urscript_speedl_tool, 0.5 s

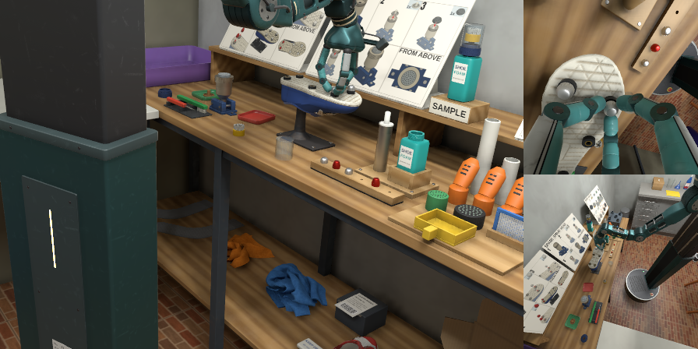R 200 324 1377, -9 99 -7, -80 -11 -59, 17, tips 0 -16 153, 15 9 153, -15 9 153. Base. Camera 504, 2 38 93, 100 -6 0

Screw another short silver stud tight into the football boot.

speedl(in_tool([0.000, 0.000, 0.000, 0.00, -0.01, 0.07]), a=5)
rq_move(255)
set_thumb([0.000, 0.019, -0.011])
set_index([-0.024, -0.015, -0.016])
set_middle([0.024, -0.015, -0.017])
set_base([0.000, 0.000, 0.000])
